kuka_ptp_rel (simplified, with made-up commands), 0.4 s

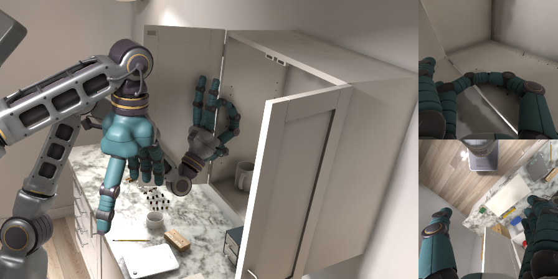R joints -48 21 4 61 -15 113 -42, 444 88 716, 0 0 -100, 0 100 0, 202, tips 0 -119 232, 37 116 235, 0 116 235, -37 116 235. L joints 7 7 -20 122 12 -102 -20, 561 693 777, 31 63 71, 51 52 -69, 0, tips 0 16 208, 37 -144 222, 0 -11 212, -37 -144 222. Torso joints 159. Camera 822 -702 1311, -21 88 -43, 96 28 10

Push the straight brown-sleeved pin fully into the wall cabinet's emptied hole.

L: PTP_REL {A1 0.25, A2 -0.06, A3 -0.20, A4 0.03, A5 -0.20, A6 0.09, A7 0.36}
L: GRIP(0.6)
L: SET_index({index_x 0.0, index_y -1.0, index_z -1.0})
L: SET_middle({middle_x 0.0, middle_y 0.2, middle_z -0.9})
